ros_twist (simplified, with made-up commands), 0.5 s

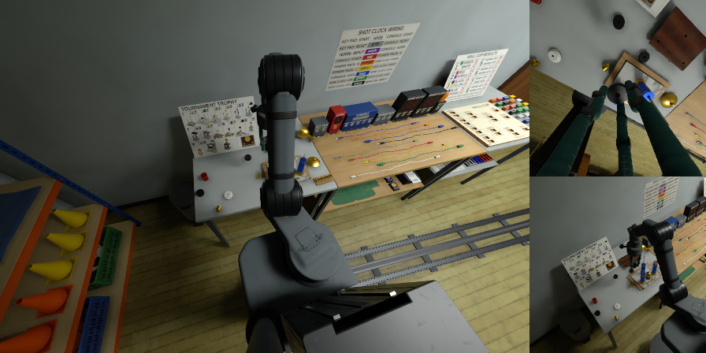R 567 -41 996, 1 1 -100, 95 -30 1, 40. Base. Head -17 56. Camera 8 148 1614, 53 -16 -83, -29 -96 0

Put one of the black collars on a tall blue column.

twist: {linear: {x: 0.004, y: -0.170, z: 0.122}, angular: {x: 0.00, y: 0.00, z: 0.00}}
gripper: {position: 0.036}
cmd_vel: {linear: {x: 0.000, y: 0.000}, angular: {z: 0.000}}
head: {pan: 0.00, tilt: 0.00}
